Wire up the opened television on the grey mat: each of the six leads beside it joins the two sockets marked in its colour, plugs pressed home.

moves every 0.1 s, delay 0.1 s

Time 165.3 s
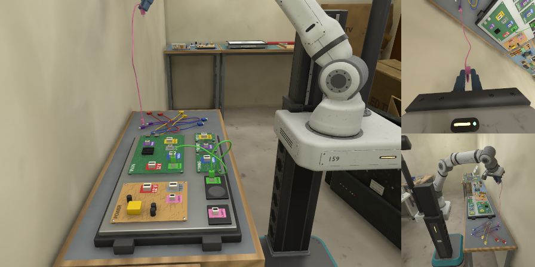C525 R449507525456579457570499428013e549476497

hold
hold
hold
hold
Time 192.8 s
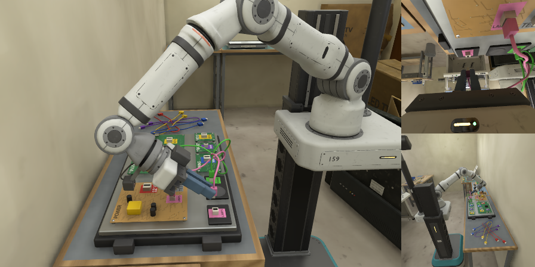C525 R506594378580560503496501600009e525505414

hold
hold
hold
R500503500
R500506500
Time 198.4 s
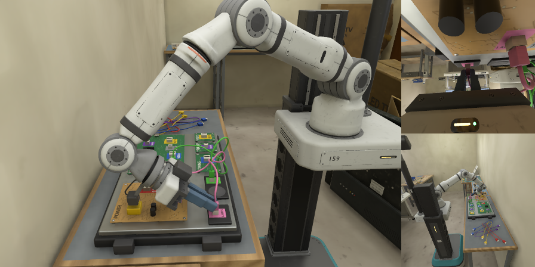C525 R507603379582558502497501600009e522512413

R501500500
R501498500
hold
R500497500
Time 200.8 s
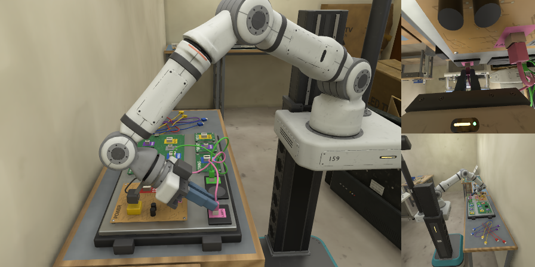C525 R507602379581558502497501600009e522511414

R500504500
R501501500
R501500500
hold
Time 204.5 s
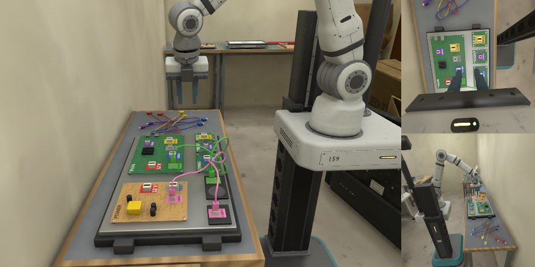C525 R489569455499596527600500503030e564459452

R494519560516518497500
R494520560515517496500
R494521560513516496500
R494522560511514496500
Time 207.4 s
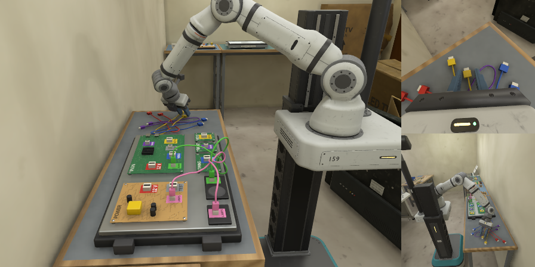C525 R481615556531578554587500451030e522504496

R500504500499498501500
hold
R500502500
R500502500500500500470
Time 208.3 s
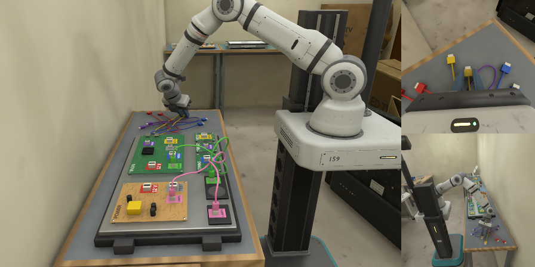C525 R481617556528580553589499454019e523504497

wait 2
R498497500
R498489498
R499478493499497501500
R499469486497492501500
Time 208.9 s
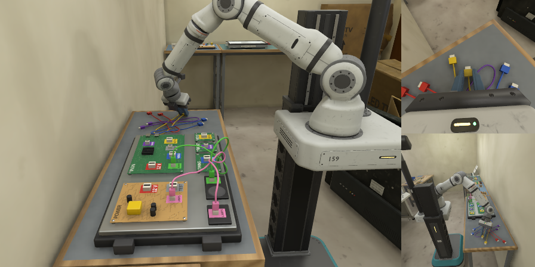C525 R480614555527581553589500455019e523502496

R498468479493482502500
R497471474489472503500
R498476473487468503500
R498481475486469501500
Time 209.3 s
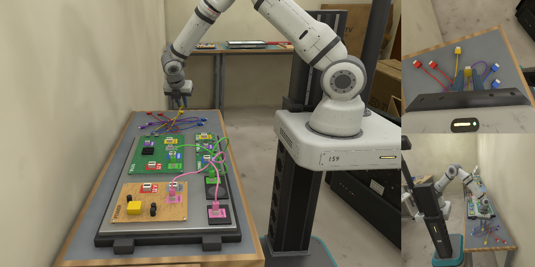C525 R479601545507587548599500486019e533486490

R498486478487470499500
R498488480488471498500
R498489480489472497500
R498490480489473497500
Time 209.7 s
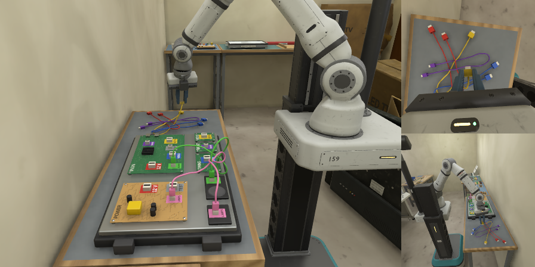C525 R478594536491595531595499530019e543476488

R498492480490472495500
R498492480490470493500
R498492478490468492500
R498492477490467491500
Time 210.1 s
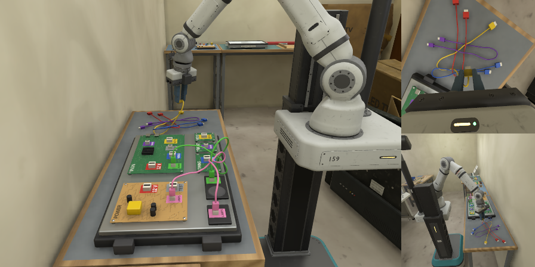C525 R477591527490599512574499567019e547473487

R498492476492465489500
R498493475493464487500
R498493475495464486500
R498493475496464486500
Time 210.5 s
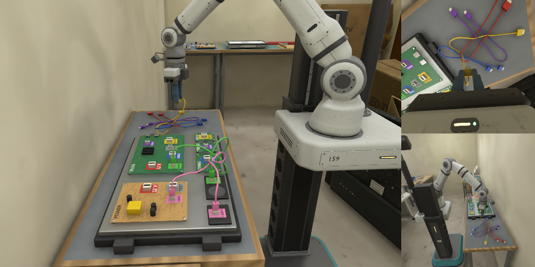C525 R477587516505600499530500595019e544475486

R498494475498463486500
R498495475500463486500
R498496474503464486500
R498496474505464486500
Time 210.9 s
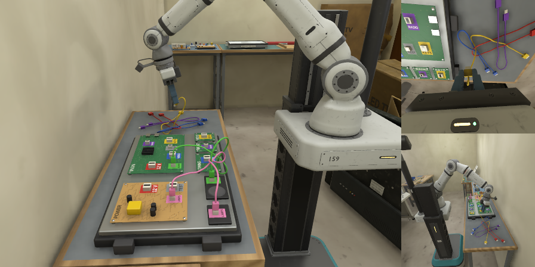C525 R476585505525597506475501597019e537479480

R498497474507464487500
R498498474508464488500
R498499474509464490500
R498500473511464491500
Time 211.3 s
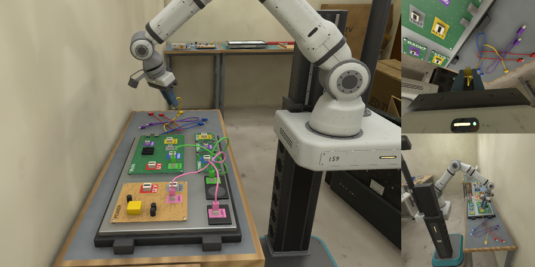C525 R475584494533589533428501569019e532480468

R498501472512464493500
R497503471512464495500
R497506471512467497500
R498509472511471498500
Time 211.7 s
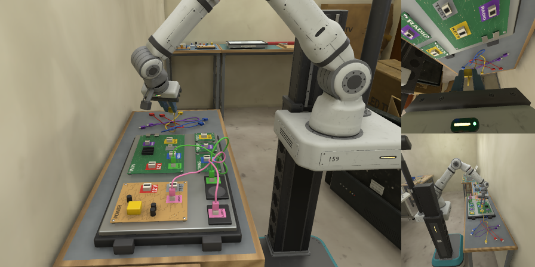C525 R474585482514577562402501522019e534478454

R498514475508480499500
R498518481504489500500
R499517489
R500512495500499500500
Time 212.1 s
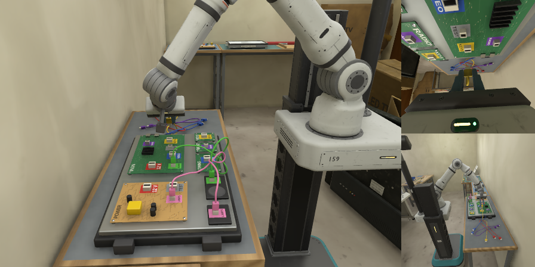C525 R473591472498570571400501496019e534480444

R500507499
R500503500
hold
hold
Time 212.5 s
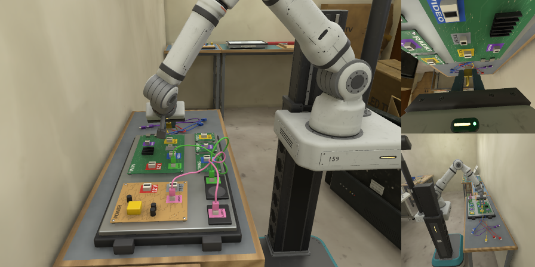C525 R473594471497570571400501496019e532482443

hold
hold
R500503500
R500506499
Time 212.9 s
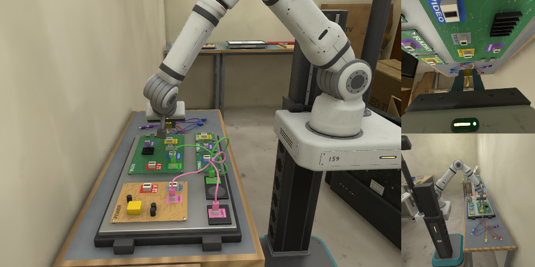C525 R473594471498570571400501496019e532482443

R500509498
R500510498
R499511499
R499510500
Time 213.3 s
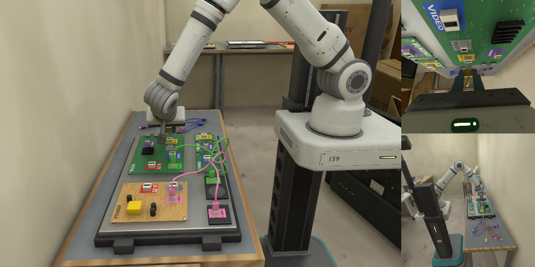C525 R473598471498570571400501496019e530484442

R500506500
R500502500
hold
hold
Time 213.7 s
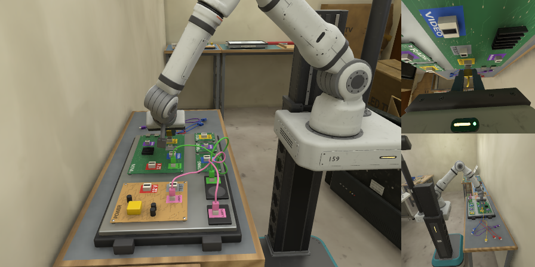C525 R473601471498570571400501496019e528485442

R500499499
R499499499
R499500500
R500502500
R500503501
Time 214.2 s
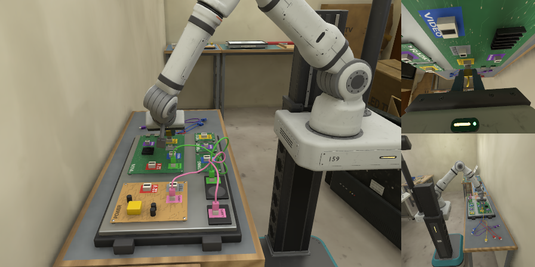C525 R472601470498570571400501496019e528486442

R500504501
R500506500
R500508500
R500511500500500500500
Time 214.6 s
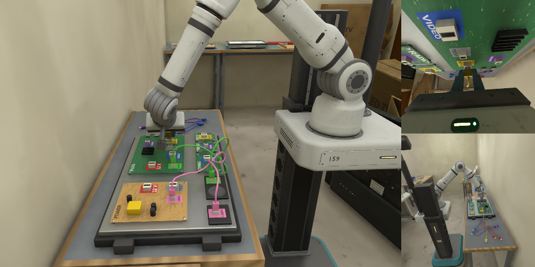C525 R472602471497570572400500496019e528486441

R500514500
hold
R500509500
hold
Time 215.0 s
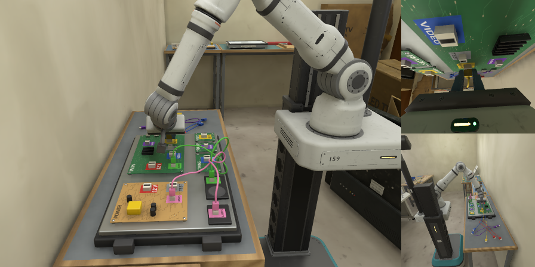C525 R472603471497568573400500496019e526488441

hold
R500506500
R500503500
R500500500
R500498500
hold
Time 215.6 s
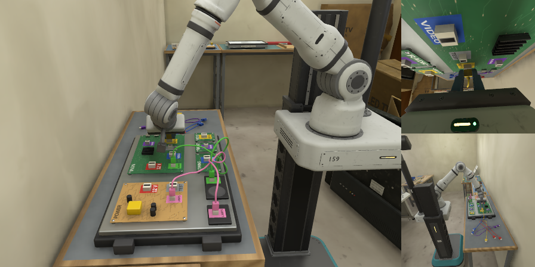C525 R472603471497569572400500496019e527488441

hold
R500497500500500500515
hold
hold
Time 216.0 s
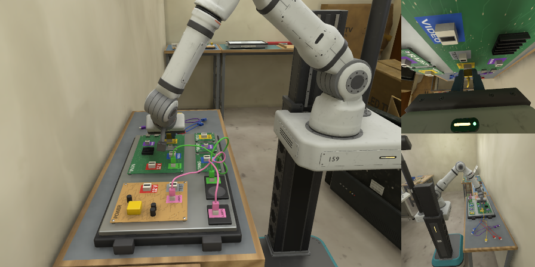C525 R472603471497570571400500496020e527487441

hold
hold
hold
R501498498500500500496
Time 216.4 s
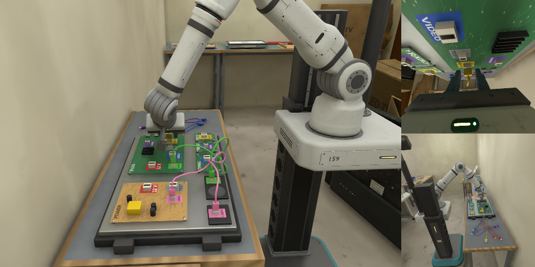C525 R472603471497570571400500496034e527487441

R501495494
R500487490
R500477488
R500464490
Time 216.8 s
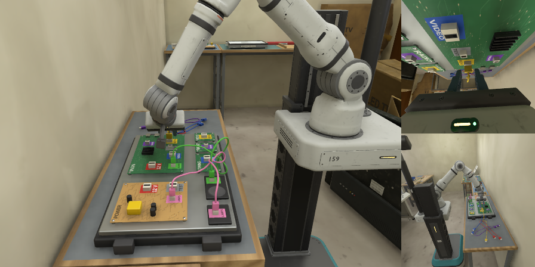C525 R472599468497570571400500496030e529485440

R501452494
R502448498499504500500
R503452502496511500500
R503462506493520500500
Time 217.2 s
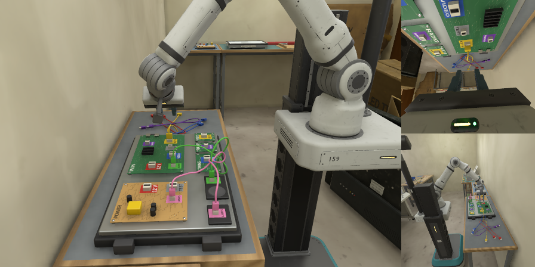C525 R473578465500571570400500500030e539476441

R503474509490529501500
R503485510488534503500
R504491510487536506500
R504494510488537508500
